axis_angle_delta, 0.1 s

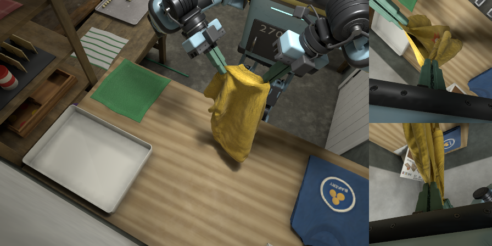R 505 -118 466, 21 79 -57, -97 26 0, 2. L 510 5 511, 15 -35 -93, -39 84 -38, 3. Base. Camera 961 -24 991, -43 -18 -89, -47 88 4

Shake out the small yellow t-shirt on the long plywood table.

right position: 0.0 0.0 0.0; gripper: 0.3
left position: 0.0 0.1 0.2; rotation: 0.00 0.00 -1.00 0.5; gripper: 3.0
